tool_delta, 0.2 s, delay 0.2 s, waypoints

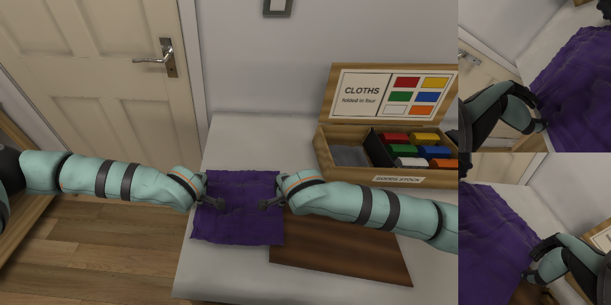R 131 516 311, 0 100 -1, 5 1 100, 28, tips 13 19 104, 18 60 105, 4 59 105. L -82 522 323, -1 100 -1, -5 -1 -100, 30, tips 13 -18 104, 18 -61 105, 3 -61 105. Base. Head 5 38. Camera 564, -1 73 68, 100 1 0

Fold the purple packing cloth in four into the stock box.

R500504503498501499501t500500500i500500500m500500500 L500496502500500500501t500500500i500500500m500500500 B500500500 E501498
